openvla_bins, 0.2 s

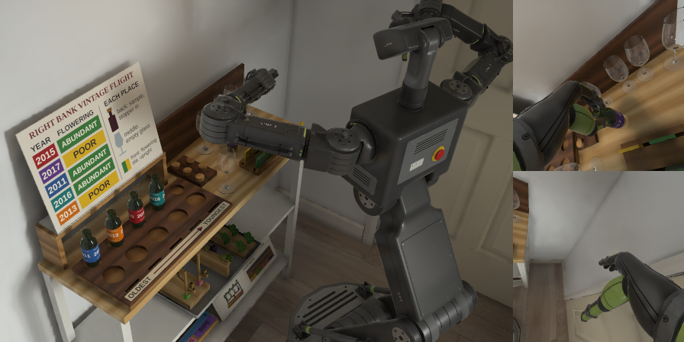R 463 -406 1942, -4 76 65, -35 -62 71, 96, tips 15 -12 123, 21 106 124, 4 106 125, -13 107 122, -28 104 102. L -77 -166 1906, -7 76 65, 85 39 -36, 15, tips 15 -30 124, 24 -59 125, 6 -62 125, -10 -43 56, -22 -42 51. Base. Camera 1256, 4 -76 -65

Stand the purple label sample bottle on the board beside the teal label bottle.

128 128 128 128 128 128 255 128 128 128 128 128 128 128 128 128 128 128 128 128 128 128 108 137 101 127 123 130 0 128 127 127 128 128 128 128 129 127 128 128 128 128 128 128 128 128 128
